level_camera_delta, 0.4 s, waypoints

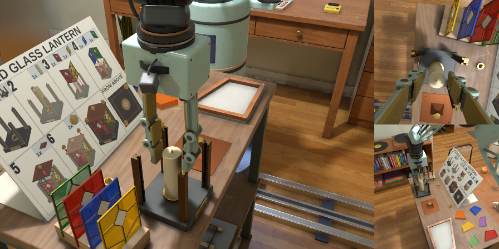R -34 481 549, 0 100 0, -89 0 46, 56. Camera 1472, -1 60 80, 100 1 0

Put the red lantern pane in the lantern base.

R500480500500500500500
